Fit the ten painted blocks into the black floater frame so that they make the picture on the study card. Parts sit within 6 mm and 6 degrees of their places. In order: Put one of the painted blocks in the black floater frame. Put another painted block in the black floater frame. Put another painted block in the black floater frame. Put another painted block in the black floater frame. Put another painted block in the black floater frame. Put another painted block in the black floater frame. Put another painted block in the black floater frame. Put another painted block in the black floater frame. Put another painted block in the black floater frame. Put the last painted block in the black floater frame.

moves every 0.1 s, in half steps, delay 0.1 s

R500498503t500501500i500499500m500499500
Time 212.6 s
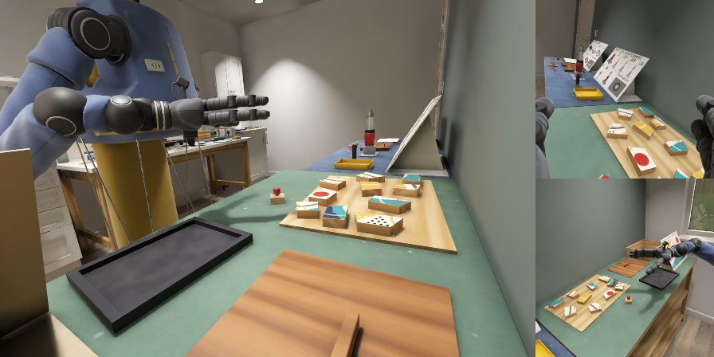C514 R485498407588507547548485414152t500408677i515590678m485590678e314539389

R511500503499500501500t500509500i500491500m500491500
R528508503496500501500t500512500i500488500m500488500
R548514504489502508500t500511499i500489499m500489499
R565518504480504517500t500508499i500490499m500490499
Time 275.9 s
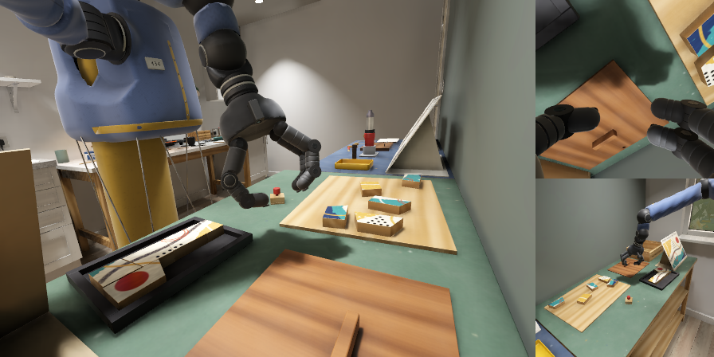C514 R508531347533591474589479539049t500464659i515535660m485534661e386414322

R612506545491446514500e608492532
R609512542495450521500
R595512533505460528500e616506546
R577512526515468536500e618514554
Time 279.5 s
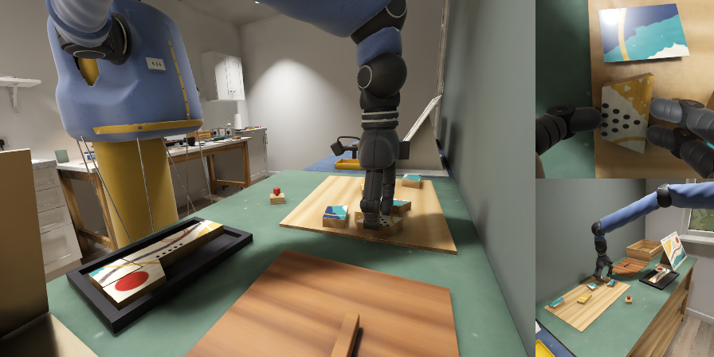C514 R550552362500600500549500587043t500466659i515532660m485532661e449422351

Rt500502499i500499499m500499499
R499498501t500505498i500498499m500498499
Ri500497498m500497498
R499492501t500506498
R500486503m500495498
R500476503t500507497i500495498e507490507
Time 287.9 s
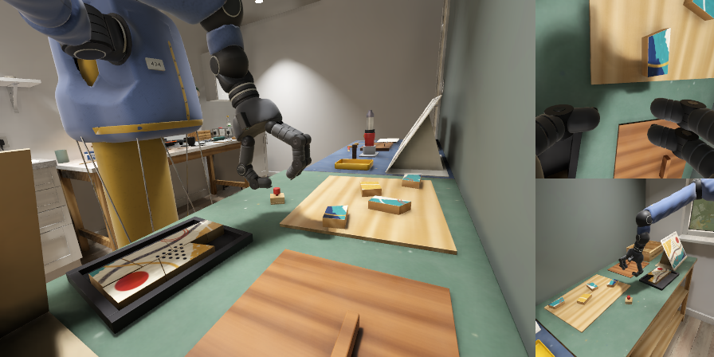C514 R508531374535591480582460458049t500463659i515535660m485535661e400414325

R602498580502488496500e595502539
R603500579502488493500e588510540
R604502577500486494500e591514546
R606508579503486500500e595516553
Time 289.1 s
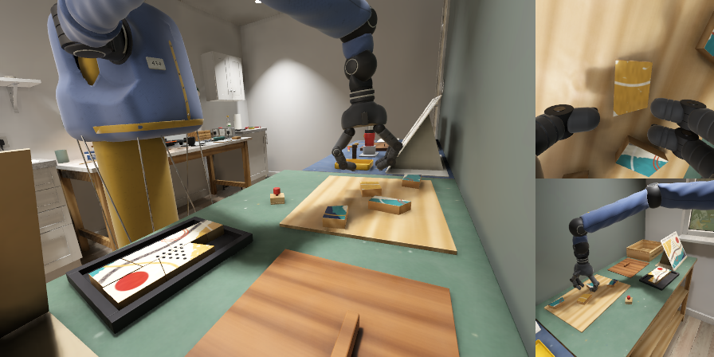C514 R566540416505600500596495474049t500463659i515535660m485535661e469421370

R507510507e518504524
hold
hold
hold
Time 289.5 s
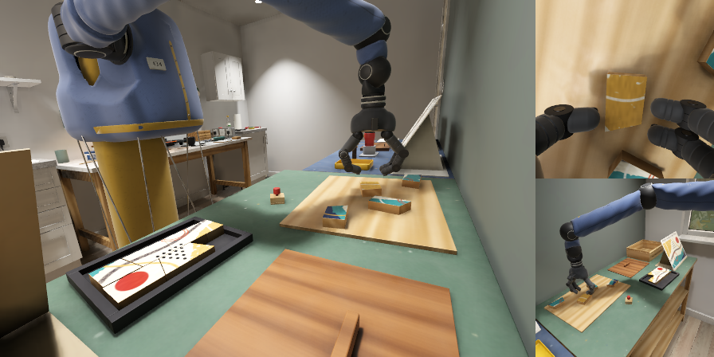C514 R569543418500600501597500475049t500463659i515535660m485535661e474420377

R501514504499500501500
R498528504
R497534503
R499530501
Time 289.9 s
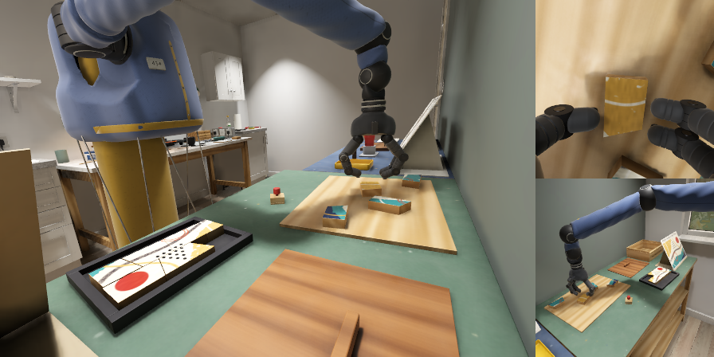C514 R569546419499600500597501475049t500463659i515535660m485535661e475423378

R499522501
R500512503
R498504504
R498500504
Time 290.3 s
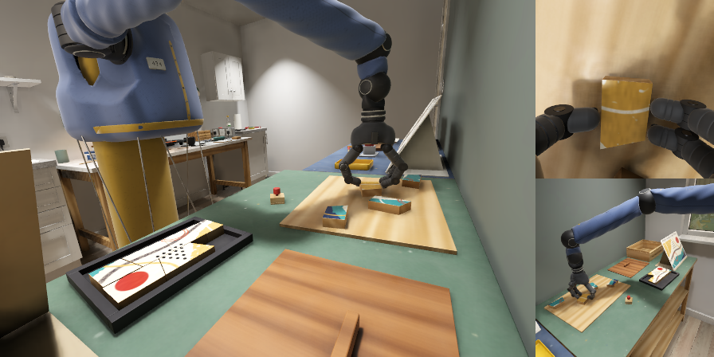C514 R569552418499600500597501475049t500463659i515535660m485535661e475427379

hold
Rt500504500i500496500m500496500
Rt500505500i500495500m500495500
Ri500495500
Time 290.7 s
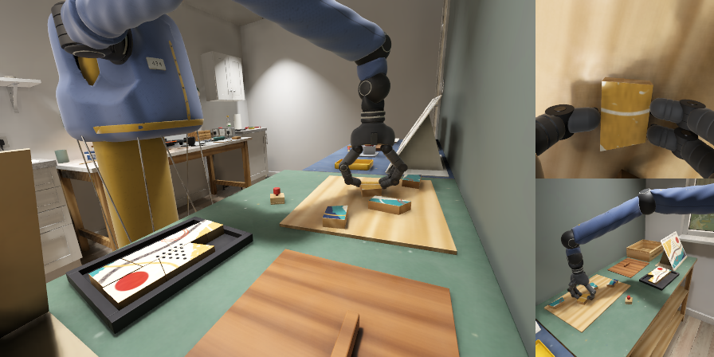C514 R569552419500600500597500475044t500466659i515532660m485532661e475427379

Ri500499500m500499500
Rt500504498i500498499m500498498
Rt500505498
R499498501i500497499m500497499
R499492501
R499484501t500505498
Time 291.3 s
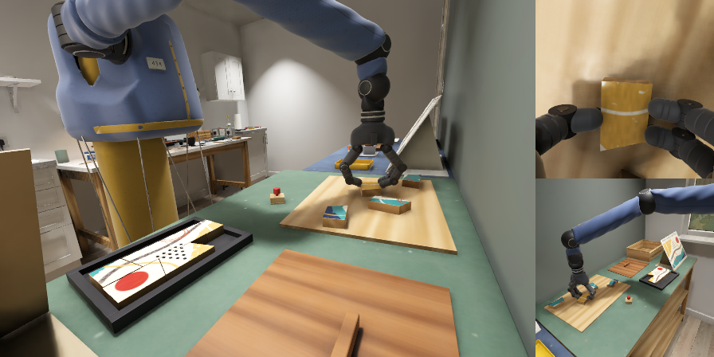C514 R569552419500600500597500475042t500467659i515532660m485531660e475427378

R500472503
R500466503
R497476503t500506498i500495499m500495499
R497490503
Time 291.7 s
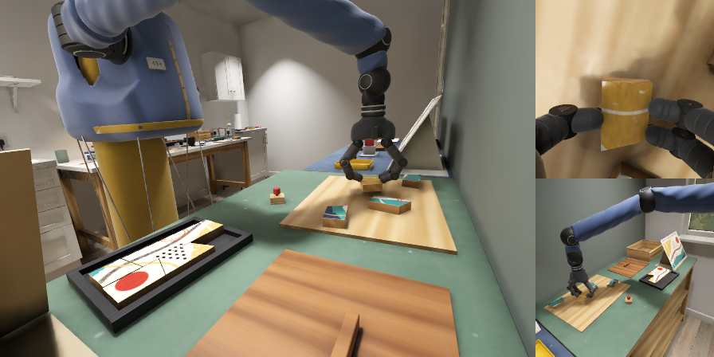C514 R569547419500600500597500475042t500467659i515532660m485532660e475424378

hold
Rt500507497i500494498m500494498
R497496500
R490480498499502499500
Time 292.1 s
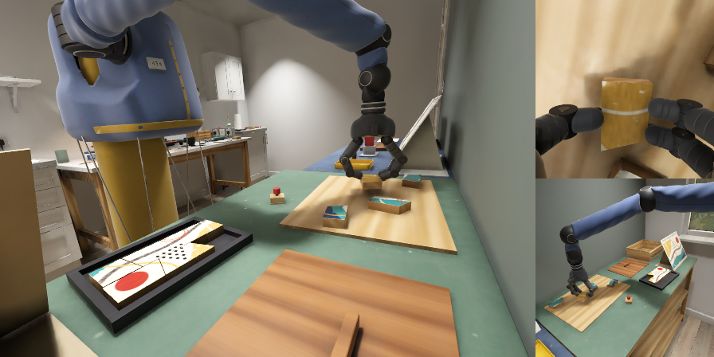C514 R569547419500600500597500475042t500467659i515532661m485532661e475424378

R480464491499502496500
R462460478496504484500e450462440
R445462469494506470500
R433464465491506462500
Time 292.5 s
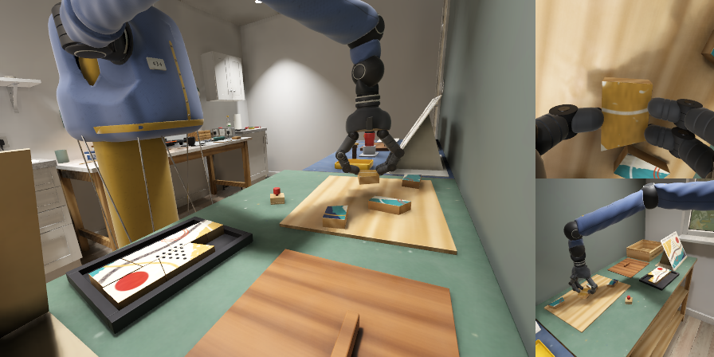C514 R565541416505600498596494473042t500467659i515532661m485532661e468419370

R429470463490506457500
R424478462488506459500e393500409
R415480451492508472500e397494421
R404480443497512486500e397494430
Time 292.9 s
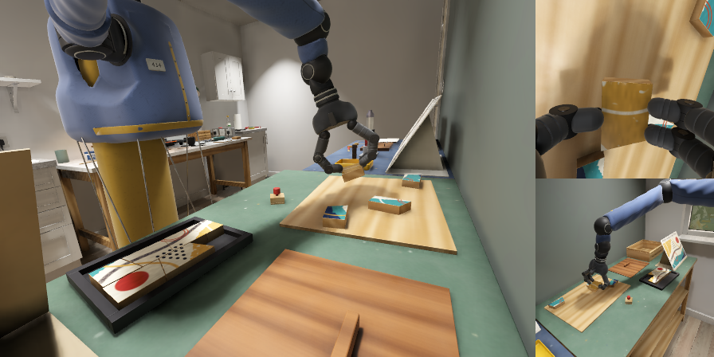C514 R550535407535593489588463471042t500467659i515532661m485532661e446415348

R394486435499512496500e398500437
R395488434500512503500e405500447
R394492433500514506500e405498453
R394496435500514506500e403500457
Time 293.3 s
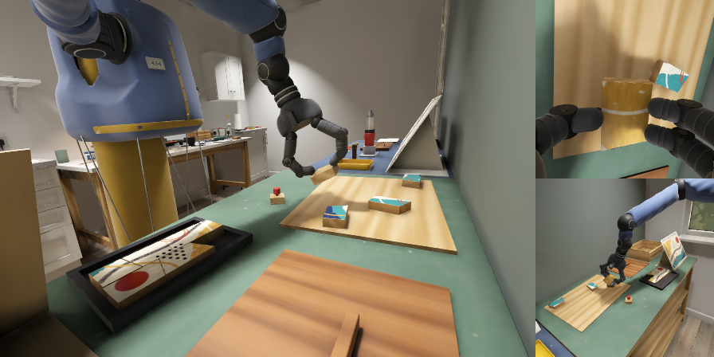C514 R528532392540590484583457464042t500467659i515532661m485532661e423414334

R394500433500514506500e402502461
R394502433498514507500e400502465
R394506433501514510500e402508470
R397512433504514516500e403510474
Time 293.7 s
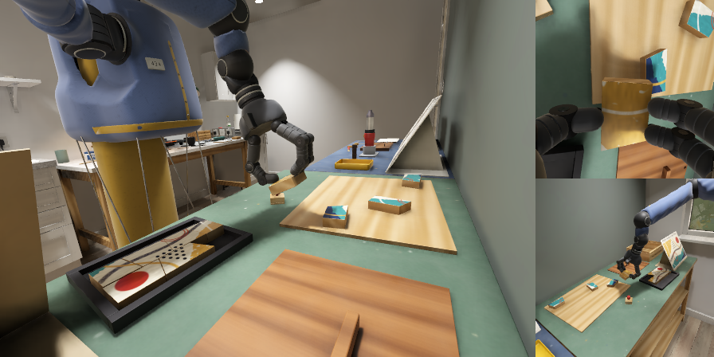C514 R505532377535591480580459455042t500467659i515532661m485532661e401413326

R402518433515512530500e418504481
R409522437526510542500e446502490
R425526445527510540500e466506494
R442530456523508533500e482512495
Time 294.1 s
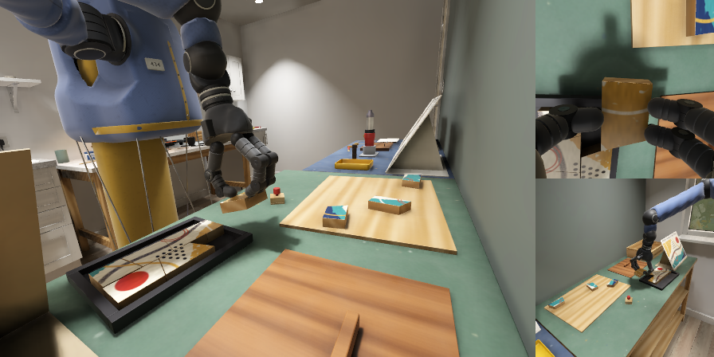C514 R483537363516598488581480445042t500467659i515532661m485532661e383414321

R460530472514504520500e493516498
R476524487507502510500e496514498
R489512497
hold
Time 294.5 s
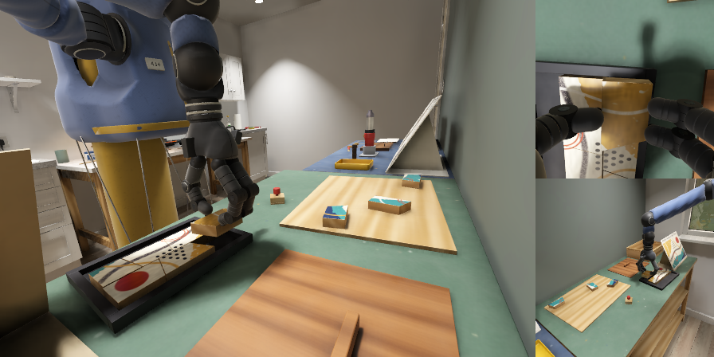C514 R473544356500600500581500441042t500467659i515532661m485532661e380417321

hold
R501496501
hold
hold
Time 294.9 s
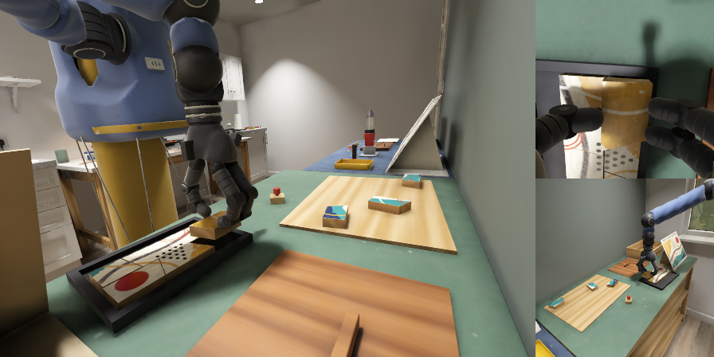C514 R473544356499600500580501441042t500467659i515532661m485532661e380417321

R501500501499500499500
R503504500499500496500
R501504499
R499506501499500499500
